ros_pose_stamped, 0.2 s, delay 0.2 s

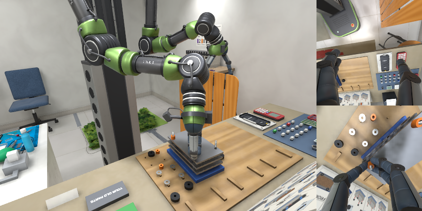R 577 -115 97, -1 4 -100, -59 80 4, 5, tips 0 -11 146, 12 11 147, -12 11 147. L 371 320 222, 0 0 -100, 44 90 0, 126, tips 0 75 145, 12 -74 147, -12 -74 147. Base. Camera 857 -473 429, -71 60 -37, 66 75 -7
right_pose: {position: {x: 0.5771, y: -0.1153, z: 0.0970}, orientation: {x: -0.312, y: 0.950, z: 0.021, w: 0.000}}
right_gripper: {position: 0.0046}
right_thumb: {thumb_x: 0.0000, thumb_y: -0.0107, thumb_z: 0.1456}
right_index: {index_x: 0.0115, index_y: 0.0112, index_z: 0.1467}
right_middle: {middle_x: -0.0115, middle_y: 0.0108, middle_z: 0.1468}
left_pose: {position: {x: 0.3707, y: 0.3202, z: 0.2216}, orientation: {x: -0.228, y: -0.974, z: -0.002, w: 0.001}}
left_gripper: {position: 0.1261}
left_thumb: {thumb_x: 0.0000, thumb_y: 0.0752, thumb_z: 0.1454}
left_index: {index_x: 0.0115, index_y: -0.0741, index_z: 0.1465}
left_middle: {middle_x: -0.0115, middle_y: -0.0741, middle_z: 0.1465}
base: {forward: 0.0000, left: 0.0000, turn_left: 0.000}

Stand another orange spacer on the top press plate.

right_pose: {position: {x: 0.5770, y: -0.1154, z: 0.0948}, orientation: {x: -0.312, y: 0.950, z: 0.021, w: 0.000}}
right_gripper: {position: 0.0170}
right_thumb: {thumb_x: 0.0000, thumb_y: -0.0187, thumb_z: 0.1454}
right_index: {index_x: 0.0115, index_y: 0.0186, index_z: 0.1467}
right_middle: {middle_x: -0.0115, middle_y: 0.0173, middle_z: 0.1468}
left_pose: {position: {x: 0.3712, y: 0.3204, z: 0.2214}, orientation: {x: -0.228, y: -0.974, z: -0.002, w: 0.001}}
base: {forward: 0.0000, left: -0.0001, turn_left: 0.000}
